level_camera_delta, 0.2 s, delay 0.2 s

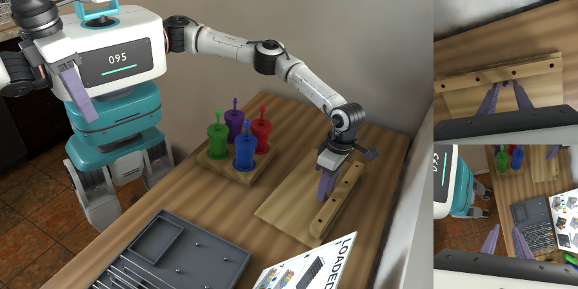R -257 350 553, 15 98 10, 59 0 -81, 36. L 317 690 656, 0 100 0, -66 0 -76, 40. Base. Camera 1578, 0 62 79, 100 -1 0

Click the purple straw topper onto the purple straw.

R500500500 L501514500499500500460 B500500500
